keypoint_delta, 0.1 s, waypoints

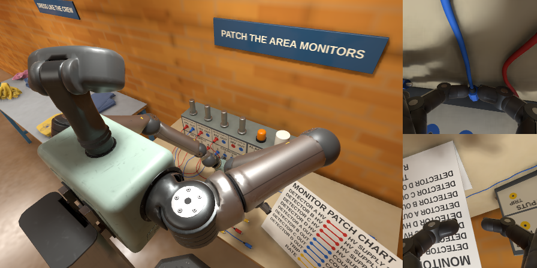R 186 867 500, 51 81 28, -40 -6 91, 26, tips 0 -23 129, 23 100 132, 0 21 130, -23 103 129. L 69 1066 830, 47 82 34, -70 11 71, 9, tips 0 18 129, 23 -98 133, 0 -8 130, -23 -90 139. Base. Camera 1071, -6 68 73, 100 9 0

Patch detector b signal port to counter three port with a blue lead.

R501501501498499504501499496t500500500i500503497m500500500r500500500 L502486488507499494494501506t500479487i500510507m500527478r500502501 B500500500
